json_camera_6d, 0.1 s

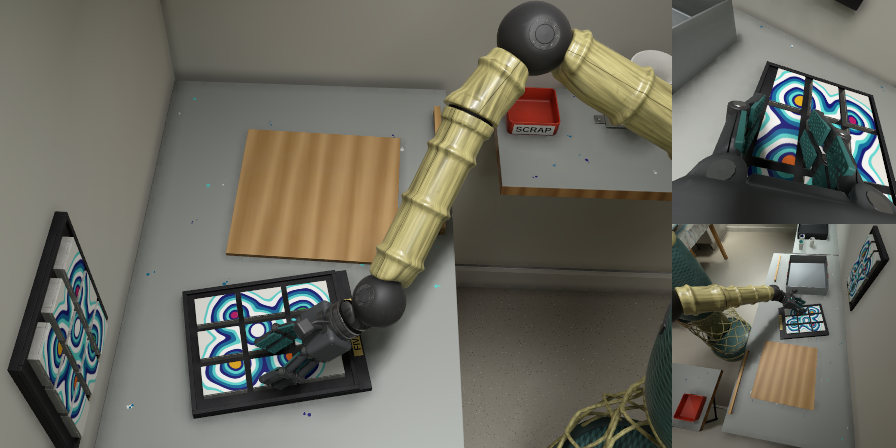R -107 235 1482, -76 49 43, -17 -79 59, 58. Base. Camera 1384, 1 -60 -80
{"arm": {"position": [-0.107, 0.235, 1.482], "rotation": [-0.625, -0.378, -0.683, -0.171, -0.788, 0.592], "gripper": 0.058}, "base": [0.000, 0.000, 0.000]}

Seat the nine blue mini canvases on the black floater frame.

{"arm": {"position": [-0.106, 0.221, 1.464], "rotation": [-0.625, -0.377, -0.684, -0.171, -0.788, 0.591], "gripper": 0.098}, "base": [0.000, 0.000, 0.000]}
